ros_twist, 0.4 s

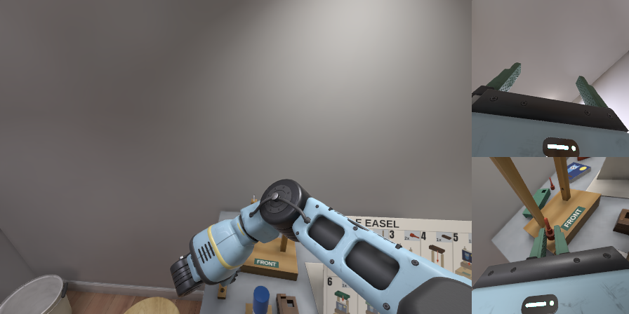R 496 -230 84, 28 -86 -43, -96 -25 -12, 16. L 699 308 777, 99 -16 -2, 14 93 -33, 110. Base. Camera 118 -37 655, 81 -36 -46, -41 -91 0

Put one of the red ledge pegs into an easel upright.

right_twist: {linear: {x: 0.026, y: 0.036, z: 0.033}, angular: {x: 0.82, y: -0.84, z: -0.15}}
right_gripper: {position: 0.000}
left_twist: {linear: {x: 0.000, y: 0.000, z: 0.000}, angular: {x: 0.00, y: 0.00, z: 0.00}}
left_gripper: {position: 0.110}
cmd_vel: {linear: {x: 0.000, y: 0.000}, angular: {z: 0.000}}
